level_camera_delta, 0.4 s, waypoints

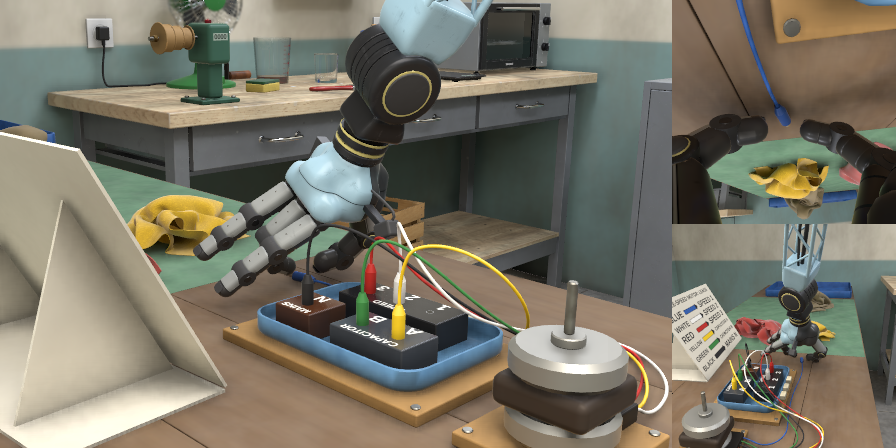R -38 315 1004, -35 88 32, -80 -10 -59, 29, tips 0 -27 158, 30 124 157, 0 25 160, -30 125 157. Base. Camera 333, 0 25 97, 100 -1 0

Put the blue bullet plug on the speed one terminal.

R500516500499499500501t500499500i500501500m500500500r500500500 B500500500
